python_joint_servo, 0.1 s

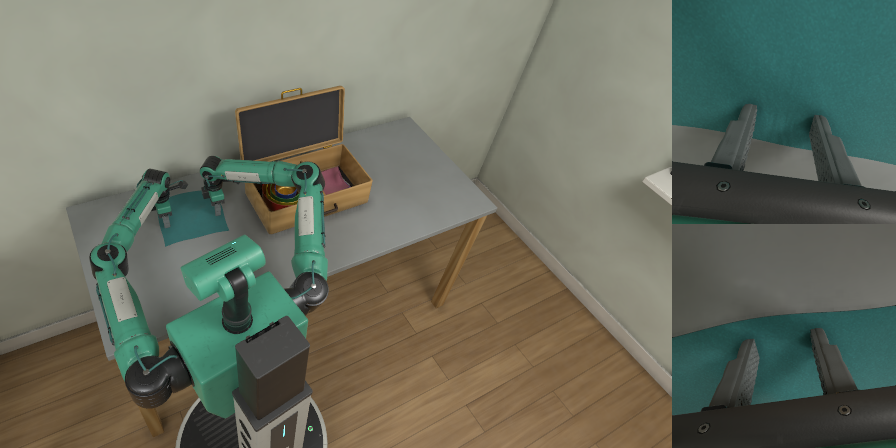R joints 110 36 -119 81 -71 76 -39, 685 -259 814, 0 1 -100, -98 22 0, 44. L joints 94 -5 -96 43 98 -88 -54, 730 -72 814, 0 -1 -100, -98 21 0, 45. Torso joints 440. Base. Camera -577 311 2293, 48 -46 -75, -60 -79 11
right.servo_j([1.918, 0.625, -2.078, 1.412, -1.237, 1.328, -0.674])
right.gripper.move(0.044)
left.servo_j([1.648, -0.090, -1.674, 0.759, 1.703, -1.543, -0.942])
left.gripper.move(0.045)
torso.move(0.440)
base.move(0.000, 0.000, 0.000)

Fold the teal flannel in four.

right.servo_j([1.913, 0.625, -2.080, 1.412, -1.238, 1.323, -0.674])
right.gripper.move(0.037)
left.servo_j([1.644, -0.092, -1.676, 0.757, 1.702, -1.540, -0.942])
left.gripper.move(0.037)
